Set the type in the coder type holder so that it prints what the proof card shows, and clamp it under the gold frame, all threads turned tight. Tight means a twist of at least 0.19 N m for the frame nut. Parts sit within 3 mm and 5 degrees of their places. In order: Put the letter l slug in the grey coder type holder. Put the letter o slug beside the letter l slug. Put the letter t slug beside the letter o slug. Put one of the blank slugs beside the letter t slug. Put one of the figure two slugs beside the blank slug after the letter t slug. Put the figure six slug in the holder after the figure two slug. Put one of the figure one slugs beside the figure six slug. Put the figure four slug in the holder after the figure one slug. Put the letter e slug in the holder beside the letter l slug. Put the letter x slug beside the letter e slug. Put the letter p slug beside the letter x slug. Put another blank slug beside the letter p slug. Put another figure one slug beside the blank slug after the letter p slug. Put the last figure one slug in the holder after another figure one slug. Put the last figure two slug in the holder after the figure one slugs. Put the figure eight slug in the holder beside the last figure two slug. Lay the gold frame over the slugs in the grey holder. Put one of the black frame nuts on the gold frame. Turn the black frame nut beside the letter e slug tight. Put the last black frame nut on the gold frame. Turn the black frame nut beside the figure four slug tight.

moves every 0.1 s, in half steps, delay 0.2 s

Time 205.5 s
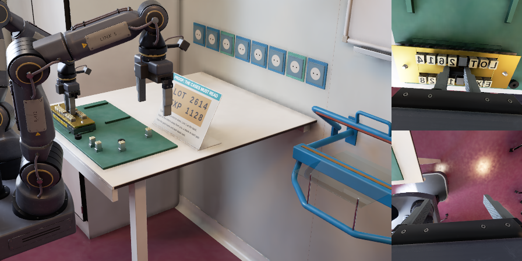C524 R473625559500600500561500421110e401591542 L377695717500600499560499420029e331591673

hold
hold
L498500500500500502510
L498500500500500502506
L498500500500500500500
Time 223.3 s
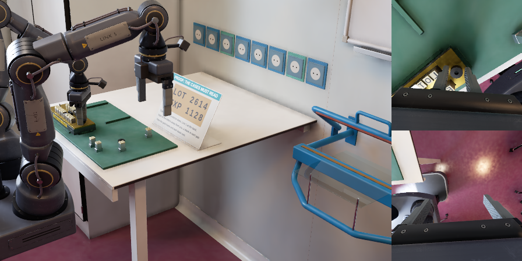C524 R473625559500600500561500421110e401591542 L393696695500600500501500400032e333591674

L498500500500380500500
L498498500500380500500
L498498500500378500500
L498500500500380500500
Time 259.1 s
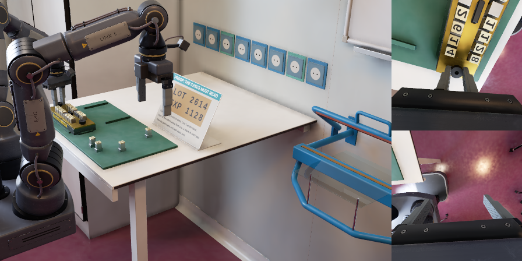C524 R473625559500600500561500421110e401591542 L360696738500600500420500440023e326595682

L498500500500614500500
L498500500500572500500
L498500500500528500500
hold
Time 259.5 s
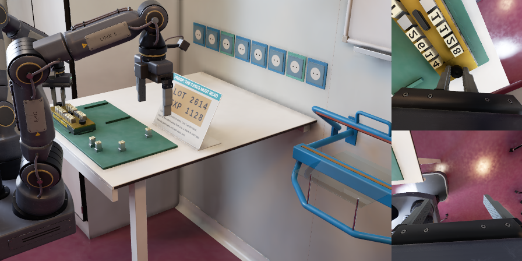C524 R473625559500600500561500421110e401591542 L360696738500600500400500509023e325595682

hold
L498500500500500500510
L498500500500500500509
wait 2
L498498500500492500500
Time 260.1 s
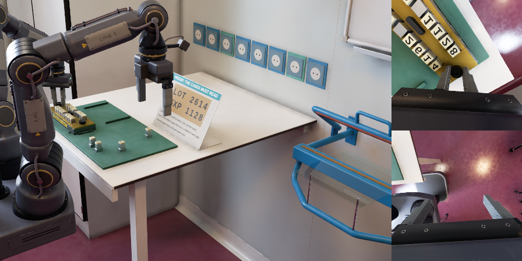C524 R473625559500600500561500421110e401591542 L360696738500600500401500511027e325595682

L498498498500452500500
L498498498502408500500
L498500498502382500500
L498498500500378500500
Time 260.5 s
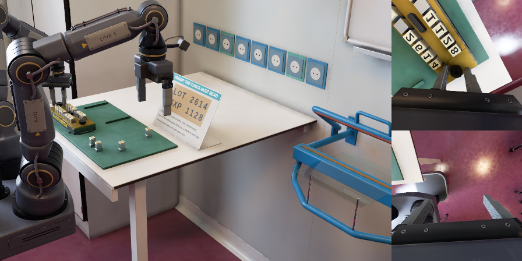C524 R473625559500600500561500421110e401591542 L360696738500600500401500489032e325595682

L500498500500380500500e515496496
L498498500500380500500
L500500498500380500500
L498500498500378500500
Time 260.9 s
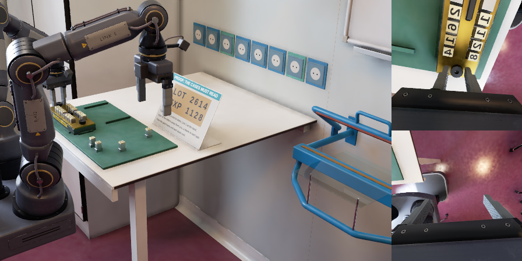C524 R473625559500600500561500421110e401591542 L360696738500600500444500417032e328594681

L498500498500378500500
L498500498500378500500
L498500500500380500500
L498498500500378500500
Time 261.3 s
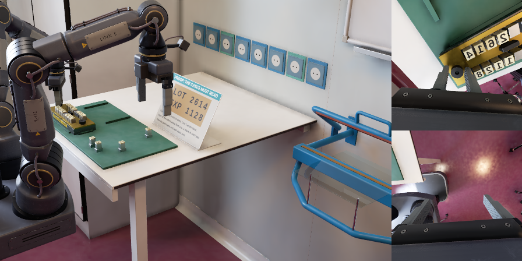C524 R473625559500600500561500421110e401591542 L360696738500600500528500404032e329594681

L498498500500376500500
L500498498500380500500
L500498498500378500500
L498498498500380500500
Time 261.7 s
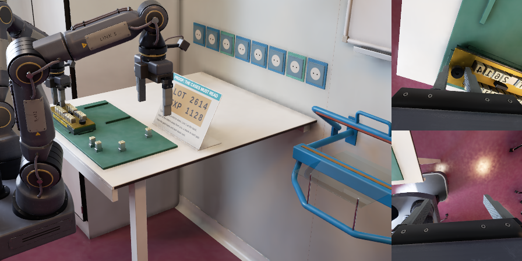C524 R473625559500600500561500421110e401591542 L360696738500600500586500449032e330594680

L498500500500376500500e520498491
L498500500500378500500
L500498500500378500500
L498498498500380500500
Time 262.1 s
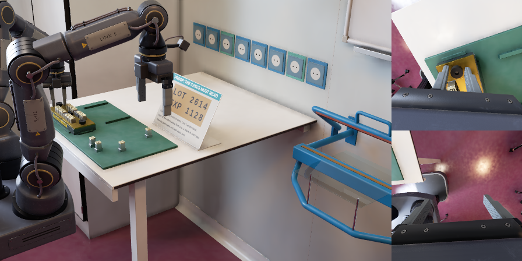C524 R473625559500600500561500421110e401591542 L360696738500600500594500534032e333593679

L496500497500380500500
L498500498500376500500
L498498500500380500500
L498498500502388500483
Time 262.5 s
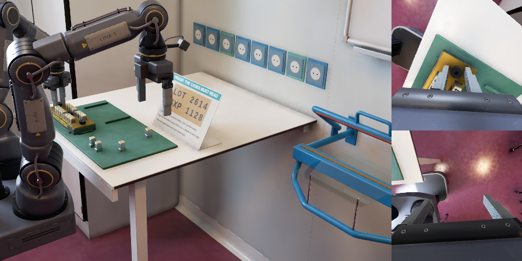C524 R473625559500600500561500421110e401591542 L360696738500600500523500597032e339593677

L498500500500430500500
L498500498500472500500
hold
hold
